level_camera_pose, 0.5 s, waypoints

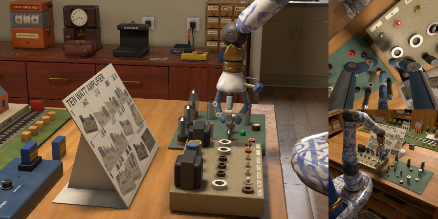R 195 476 1433, -1 100 -1, -96 -1 -28, 30, tips 0 -23 146, 20 12 146, -20 11 146. Base. Camera 594, 0 30 96, 100 0 0
R549619608499600499404499472030t500500500i500500500m500500500 B500500500

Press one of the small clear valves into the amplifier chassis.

R551625625499600500410499456031m499500500
